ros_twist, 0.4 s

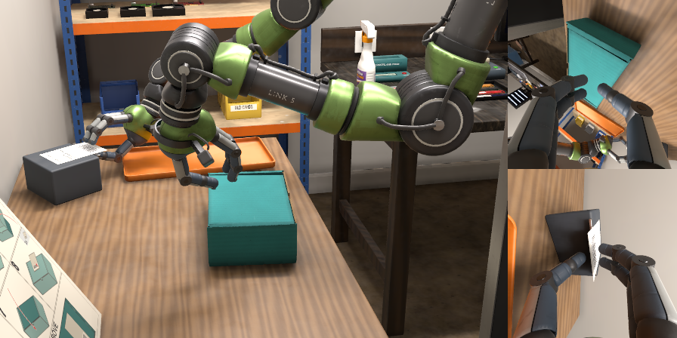R 749 -291 75, 76 62 -18, 14 11 98, 18, tips 0 -18 145, 12 17 147, -12 17 147. L 495 81 152, -43 -41 -81, 85 12 -51, 14, tips 0 16 145, 12 -15 147, -12 -15 147. Base. Camera 513 1135 596, -6 -92 -38, -100 8 -2

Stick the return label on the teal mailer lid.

right_twist: {linear: {x: 0.000, y: 0.000, z: 0.000}, angular: {x: 0.00, y: 0.00, z: 0.00}}
right_gripper: {position: 0.004}
right_thumb: {thumb_x: 0.000, thumb_y: 0.013, thumb_z: 0.000}
right_index: {index_x: 0.000, index_y: -0.012, index_z: 0.000}
right_middle: {middle_x: 0.000, middle_y: -0.015, middle_z: 0.000}
left_twist: {linear: {x: 0.000, y: 0.000, z: 0.000}, angular: {x: 0.00, y: 0.00, z: 0.00}}
left_gripper: {position: 0.015}
left_thumb: {thumb_x: 0.000, thumb_y: 0.000, thumb_z: 0.000}
left_index: {index_x: 0.000, index_y: 0.000, index_z: 0.000}
left_middle: {middle_x: 0.000, middle_y: 0.000, middle_z: 0.000}
cmd_vel: {linear: {x: 0.000, y: 0.000}, angular: {z: 0.000}}
